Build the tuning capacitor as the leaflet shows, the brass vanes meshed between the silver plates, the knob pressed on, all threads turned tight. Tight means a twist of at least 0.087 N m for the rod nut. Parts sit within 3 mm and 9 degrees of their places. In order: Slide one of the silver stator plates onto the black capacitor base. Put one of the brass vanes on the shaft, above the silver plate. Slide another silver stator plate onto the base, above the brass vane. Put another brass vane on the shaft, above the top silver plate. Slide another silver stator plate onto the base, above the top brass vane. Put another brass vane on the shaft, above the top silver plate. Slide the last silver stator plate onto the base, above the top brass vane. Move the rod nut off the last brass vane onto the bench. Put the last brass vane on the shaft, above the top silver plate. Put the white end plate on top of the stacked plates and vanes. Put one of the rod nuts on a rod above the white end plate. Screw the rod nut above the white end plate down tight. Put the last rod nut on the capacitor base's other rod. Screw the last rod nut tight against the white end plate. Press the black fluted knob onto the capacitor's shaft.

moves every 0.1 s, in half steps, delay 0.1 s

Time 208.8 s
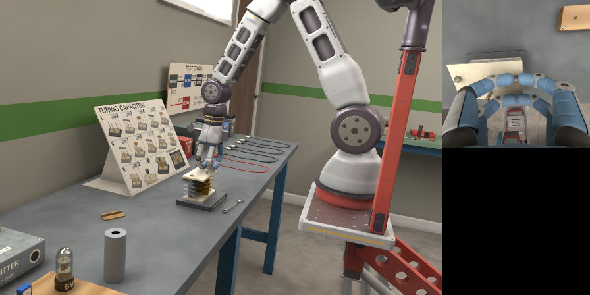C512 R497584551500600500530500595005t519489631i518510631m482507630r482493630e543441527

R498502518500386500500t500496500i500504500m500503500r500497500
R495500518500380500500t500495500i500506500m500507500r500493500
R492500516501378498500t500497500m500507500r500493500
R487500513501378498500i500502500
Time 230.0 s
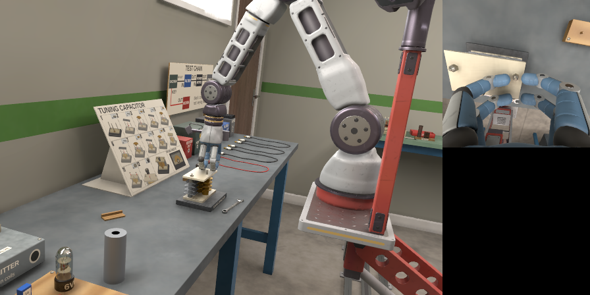C512 R497585551500600500515500599016t518484631i518516631m482515631r482485630e542441528

Ri500500499
R500500500500494500500
R499500504500466500500
R501500510502432501500
R499500516502404501500
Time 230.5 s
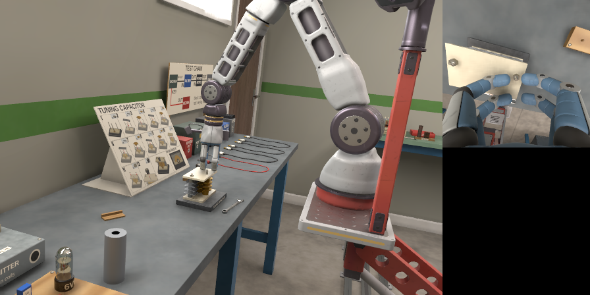C512 R497585552500600500499500600016t518484631i518516630m482515631r482485630e542441528

R496500517501386498500
R489500517501378498500
R486500514500378500500
R485500512500378500500
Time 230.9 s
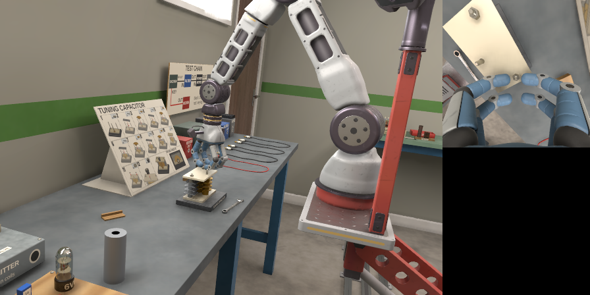C512 R496584555500600500426500567016t518484631i518516630m482515631r482485630e542442530

R483502508502378501500
R482500502502376501500
R481500497501376498500
R483500493501378498500
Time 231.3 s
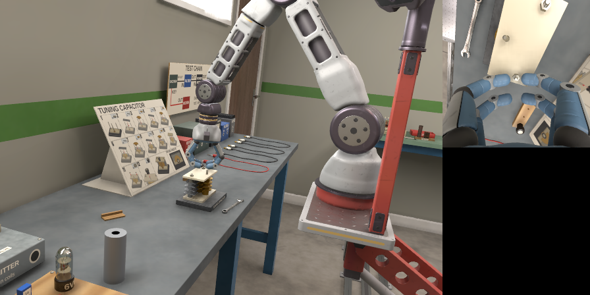C512 R492585557500600500401500485016t518484631i518516630m482515631r482485630e540444531

R482500490500378500500
R487500487500378500500
R488500485502378501500
R492500483502378501500
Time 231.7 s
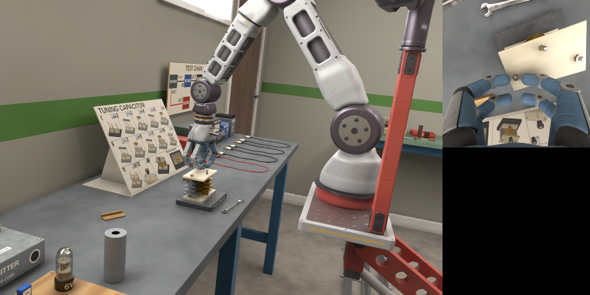C512 R489585554500600500450500414016t518484631i518516630m482515631r482485630e538444530

R496500481500378500500
R502500479501376498500
R507500483500380500500
R507500486500392500500
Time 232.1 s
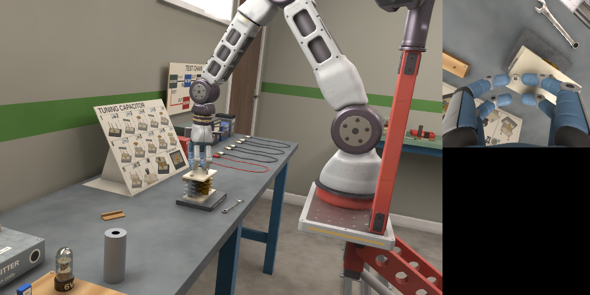C512 R489585550500600500536500407016t518484631i518516630m482515631r482485630e538444527

R508500491502412501500t500502500i500498500m500498500r500501501
R506500494502448501500t500505500i500495500m500495500r500504501
R504500498500480500500
Rt500504500i500495500m500495500r500505500
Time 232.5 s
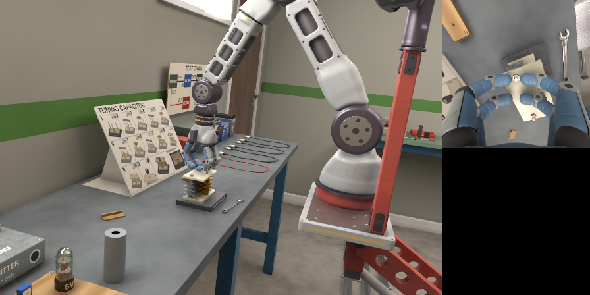C512 R490585549500600500577500437010t518487631i518513631m482512630r482487631e539443526

R500500500t500504500i500495500m500495500r500506499
Ri500495500m500495500r500506500
Rt500499500i500499500m500495500r500505500
Rt500503497i500494496m500495497r500504497
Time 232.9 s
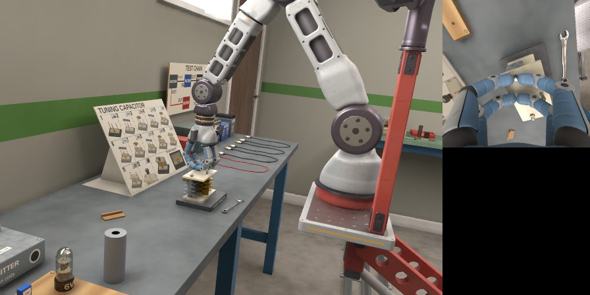C512 R490584549500600500578500437005t518490631i518510631m482507631r482493631e539443526

Rr500504496
Rt500505498i500492496m500495496r500505496
R497500501500506500500m500494497r500506497
R495500504500532500500t501506498i500491496m500494497r500507497
R493502507500560500500t501506496i500489494m500493496r500507496
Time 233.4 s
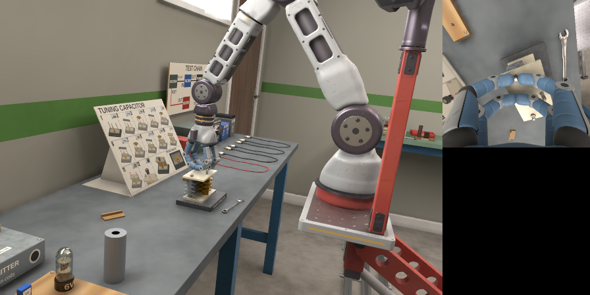C512 R490584549500600500575500434004t518490631i518510631m482505630r482493630e539443526

R492502512500586500500t500506496m500492495r500508495
R493502514499602502500t500507496i500487493r500509495
R496502517499610502500t500507495m500491494r500510494
R499502516498610499500t500508495i500486492m500490494
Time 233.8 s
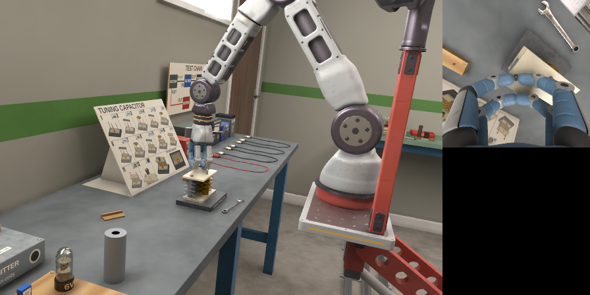C512 R489584551500600500521500402004t518490631i518510631m482505630r482494630e538444527

R503502517498610499500i500485491m500489493r500511493
R506502516499610502500t500509494m500488493r500512493
R509502516499610502500t500510494i500484490m500488492r500513492
R513502513500610500500
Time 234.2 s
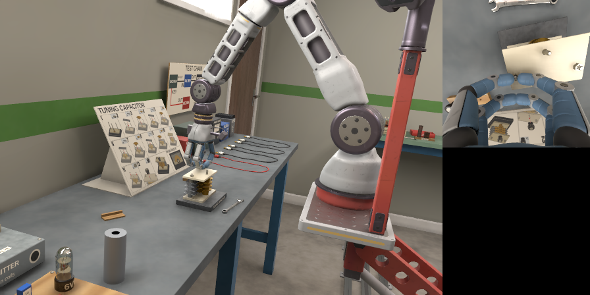C512 R489584555500600500444500417004t519490631i518510631m482505630r482494630e538444529

R515502510500610500500t500511493i500482489m500486491r500514491
R514502507500608500500
R515502503500596500500t500512492i500481487m500485489r500515489
R513500502500580500500
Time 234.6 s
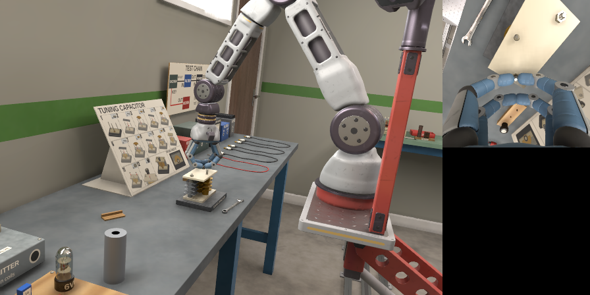C512 R492584556500600500402500481004t519490631i518510632m482505630r482494630e540444530

R509500501500550500500t500513491i500479486m500483488r500517488
R504502501500524500500
Rt500514490i501478484m500483488r500518488
hold
